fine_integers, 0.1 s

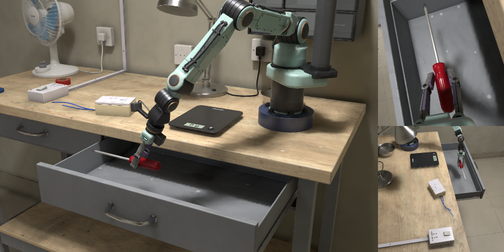R 483 86 130, 32 -32 -89, -71 -71 0, 27. Camera 658 1141 617, -27 -90 -35, -96 29 0
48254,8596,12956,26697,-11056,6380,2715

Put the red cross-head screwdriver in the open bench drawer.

48159,8626,5856,26763,-11044,6378,0
